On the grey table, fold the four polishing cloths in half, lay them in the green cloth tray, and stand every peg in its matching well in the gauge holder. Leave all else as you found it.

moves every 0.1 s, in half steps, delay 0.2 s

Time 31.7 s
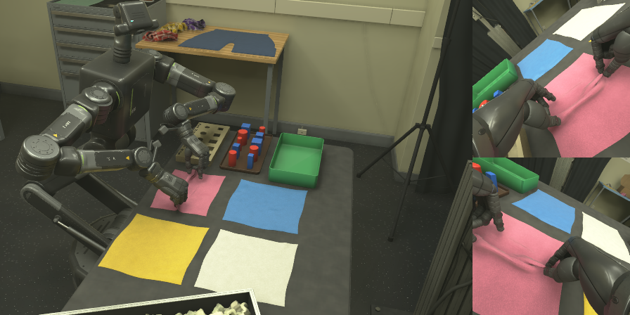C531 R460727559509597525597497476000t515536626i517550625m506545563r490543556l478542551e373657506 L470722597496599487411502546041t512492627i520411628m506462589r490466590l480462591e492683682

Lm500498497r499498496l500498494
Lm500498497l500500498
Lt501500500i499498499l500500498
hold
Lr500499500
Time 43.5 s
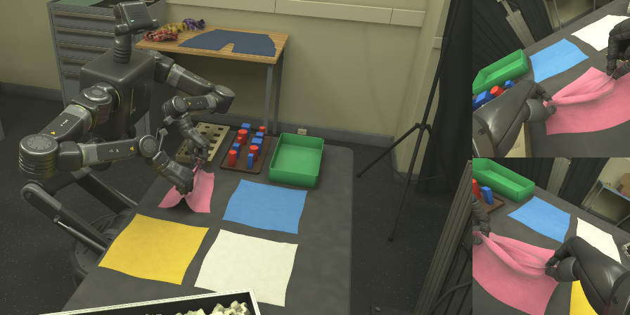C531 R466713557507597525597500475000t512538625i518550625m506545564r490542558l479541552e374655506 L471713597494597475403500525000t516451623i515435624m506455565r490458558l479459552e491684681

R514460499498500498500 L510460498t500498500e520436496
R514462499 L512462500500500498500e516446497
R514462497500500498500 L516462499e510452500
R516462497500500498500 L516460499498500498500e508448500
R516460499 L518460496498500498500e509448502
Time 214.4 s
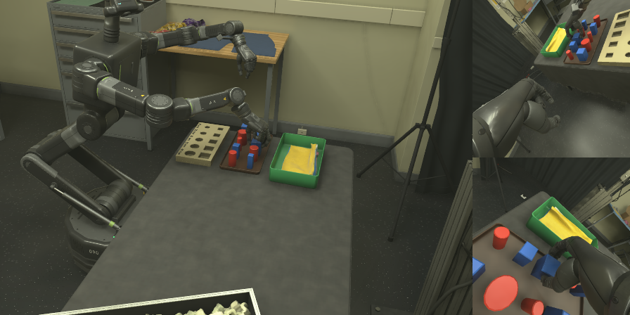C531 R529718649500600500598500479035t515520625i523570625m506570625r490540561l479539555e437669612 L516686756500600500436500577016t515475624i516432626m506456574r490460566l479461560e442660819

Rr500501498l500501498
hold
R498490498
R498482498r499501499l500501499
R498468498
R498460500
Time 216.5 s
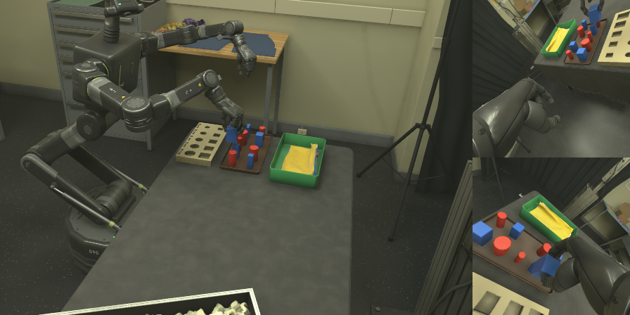C531 R499699637500600500598500478035t516520625i524570625m507570625r490542556l478542551e420662587 L516685756500600500436500577016t515475624i516432626m506456574r490460566l479461560e441659820

R438502476
R443502479
R445510481
R452518483500502500500
R458528486
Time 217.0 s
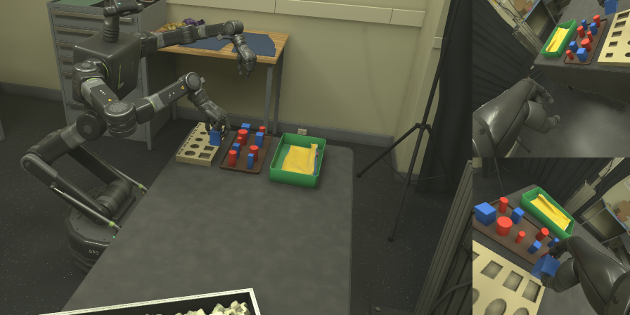C531 R486701633500600500598500478035t516520625i524570625m507570625r490542556l478542551e409663578 L516686756500600500436500577016t515475624i516432626m506456574r490460566l479461560e441658820

R465532489
R472530491
R480522494
R485516495
hold
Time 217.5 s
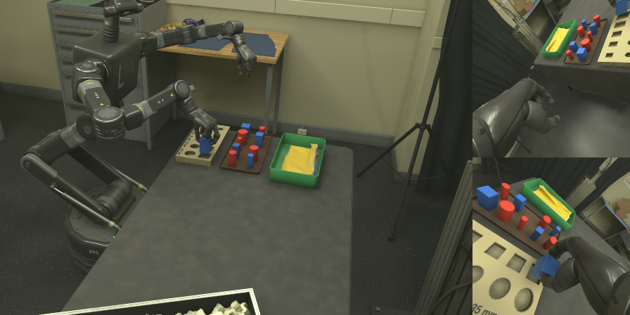C531 R478708630500600500597500478035t516520625i524570625m507570625r490542556l478542551e402666575 L516686756500600500436500577016t515475624i516432626m506456574r490460566l479461560e441658820

R496502499
hold
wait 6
R500500502
R500502502
R500506502
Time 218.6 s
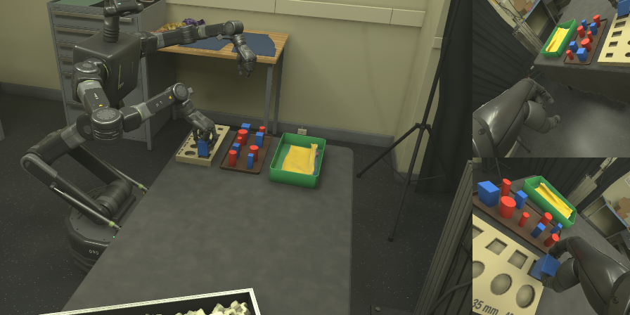C531 R477710630500600500597500477035t516520625i524570625m507570625r490542556l478542551e401667574 L516686756500600500436500577016t515475624i516432626m506456574r490460566l479461560e441658820

R500506502
R500506502500502500500
R500504500
R498502500
hold
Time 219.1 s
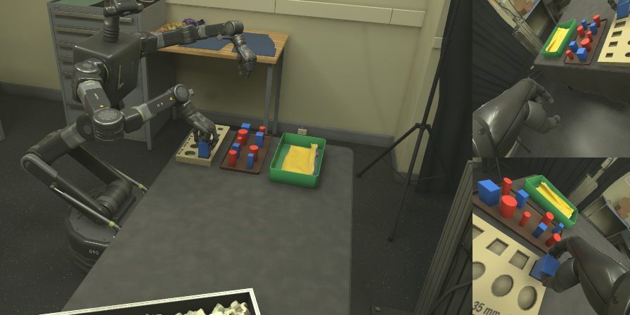C531 R478712631500600500597500477035t516520625i524570625m507570625r490542556l478542551e402668575 L516686756500600500436500577016t515475624i516432626m506456574r490460566l479461560e441658820

hold
hold
R498500498
R498504498
R498508498
R498508500
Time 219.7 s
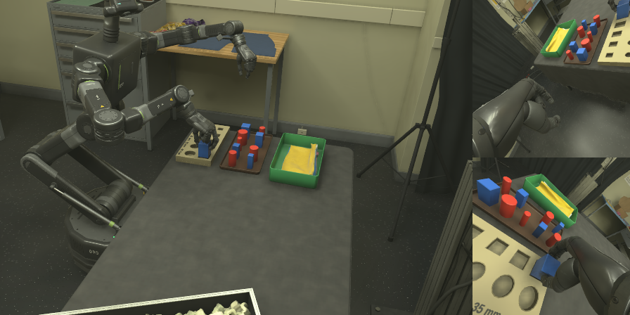C531 R477713631500600500597500477035t516520625i524570625m507570625r490542556l478542551e402668575 L516686756500600500436500577016t515475624i516432626m506456574r490460566l479461560e441658820

R498510500t502516497r500501499
R498510500
R498510498e500498498
R498508498
R500508498
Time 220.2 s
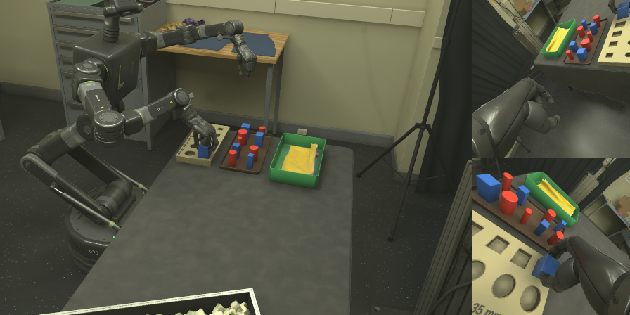C531 R477716631500600500597500477035t516520625i524570625m507570625r490543556l478542551e402669575 L516686756500600500436500577016t515475624i516432626m506456574r490460566l479461560e441659820

R498508500
R498508500
R498496500
hold
hold
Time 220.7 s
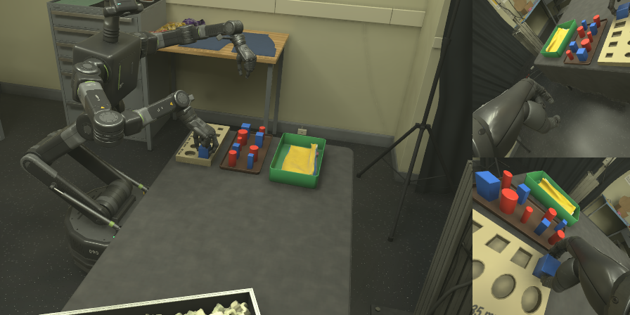C531 R478717630500600500597500477035t516520625i524570625m507570625r490543555l478542551e402669575 L516686756500600500436500577016t515475624i516432626m506456574r490460566l479461560e441659820

hold
hold
hold
R498500500t500510498i499495499m500495499
Rt500502500i500499500m500499500
Rt500499500i500501500m500501500
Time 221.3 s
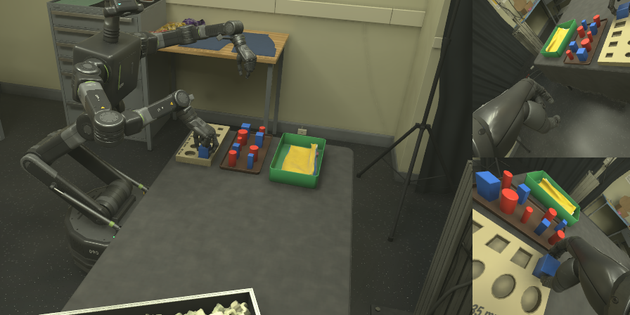C531 R478717631500600500597500477035t516520625i524570625m507570625r490543555l478542551e402669575 L516686756500600500436500577016t515475624i516432626m506456574r490460566l479461560e441659820

Rt500499500i500502500m500501500
Rt500498500i500502500m500502500
Rt501498500i500503500m500502500
Rt500495500i500507500m500507500r500499502l500499501
Rt499498500r500498506l501497503
Ri500503500r500499504l501498506
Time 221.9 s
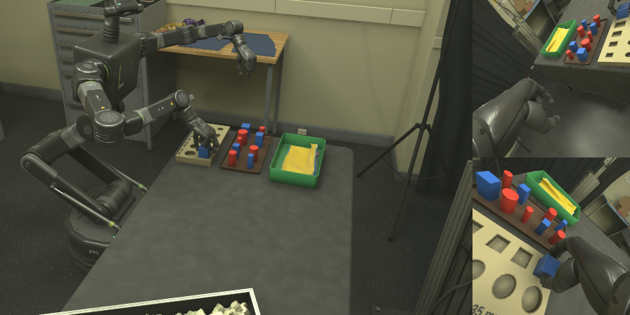C531 R478717631500600500597500477044t516515625i524575626m507574626r490543556l478542551e402669575 L516686756500600500436500577016t515475624i516432626m506456574r490460566l479461560e441659820

Rr500497504l500500504
Rt500501500r500498504l500500503
hold
Rl500500502
Rr500501502l500500502
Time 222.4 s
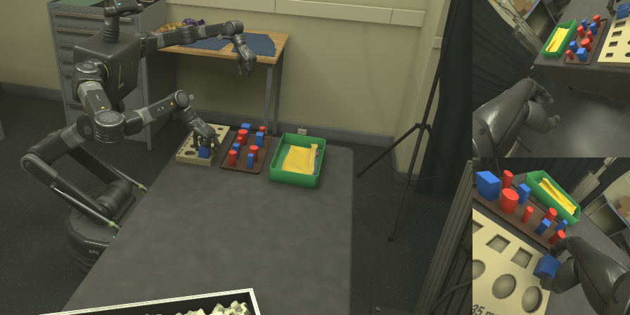C531 R478717631500600500597500477048t515515625i524578626m507579626r490539563l478540557e402669575 L516686756500600500436500577016t515475624i516432626m506456574r490460566l479461560e441659820

hold
Rt500501500m500499500
R498492498r500500501
R498482498l501499501
R498472498
R498466500
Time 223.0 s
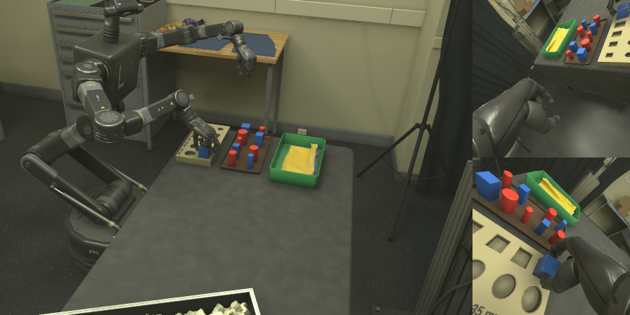C531 R478716631500600500597500477047t515516625i524578626m507578626r490540566l478539559e402669575 L516686756500600500436500577016t515475624i516432626m506456574r490460566l479461560e441659820

R501462504
R506462509
R519466525
R534468546
R545476560e568490545
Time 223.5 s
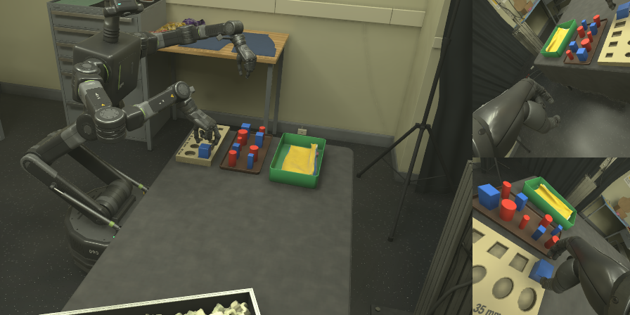C531 R480707634500600500597500477047t515516625i524578626m507578626r490540566l479539560e405666576 L516685756500600500436500577016t515475624i516432626m506456574r490460566l479461560e441659820

R546486564e567492550
R545494562e564496552
R545496560
R545496558502502498500
R545496560
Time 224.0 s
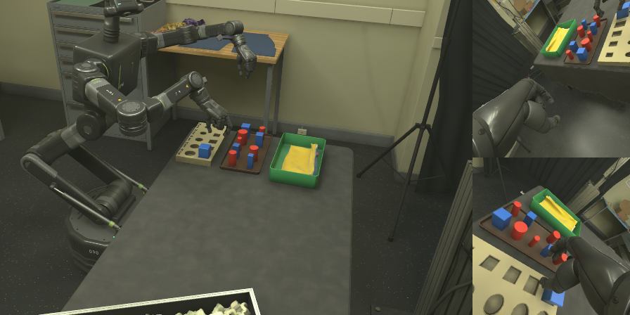C531 R491704648499600500597501477047t515516625i524578626m507578626r490540566l479539560e422665589 L516686756500600500436500577016t515475624i516432626m506456574r490460566l479461560e441659820

R545498560
R545498560
R545498558
R545498558e540490565
R545498558
